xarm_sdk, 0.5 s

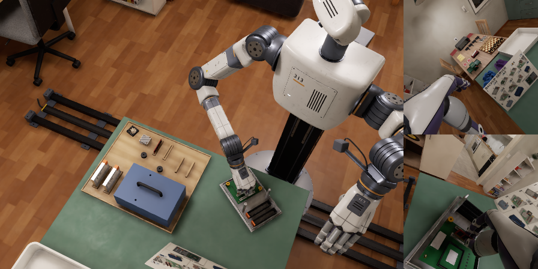R 345 -35 53, 3 5 -100, 35 94 6, 0, tips 15 40 124, 23 54 125, 6 53 124, -10 42 57, -21 40 52. L 522 259 602, 0 0 -100, -100 0 0, 96, tips 15 12 123, 21 -106 124, 4 -106 125, -13 -107 122, -28 -104 102. Base. Camera 954 171 1487, -42 -30 -86, -62 79 3
right.set_servo_cartesian([345.4, -34.8, 52.6, 176.6, 0.8, 159.6])
right.set_gripper_position(0)
right.move_thumb(15.2, 40.2, 123.6)
right.move_index(22.6, 54.2, 125.2)
right.move_middle(6.1, 53.0, 124.4)
right.move_ring(-9.6, 41.8, 57.4)
right.move_little(-21.1, 40.0, 52.2)
left.set_servo_cartesian([522.2, 259.3, 602.5, 180.0, 0.0, -90.0])
left.set_gripper_position(850)
left.move_thumb(15.1, 12.0, 123.1)
left.move_index(21.1, -105.7, 124.2)
left.move_middle(4.0, -106.2, 125.3)
left.move_ring(-12.5, -106.9, 121.5)
left.move_little(-28.1, -104.4, 102.2)
base.move(0.0, 0.0, 0.0)

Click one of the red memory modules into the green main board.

right.set_servo_cartesian([344.6, -35.7, 38.2, 176.6, 0.9, 159.6])
right.move_thumb(18.5, 71.4, 107.6)
right.move_index(19.7, 37.1, 117.0)
right.move_middle(5.1, 38.7, 116.3)
right.move_ring(-10.6, 42.7, 55.6)
right.move_little(-21.5, 41.8, 50.5)
left.set_servo_cartesian([522.1, 259.1, 602.6, 180.0, 0.0, -90.0])
base.move(-0.1, 0.1, 0.0)
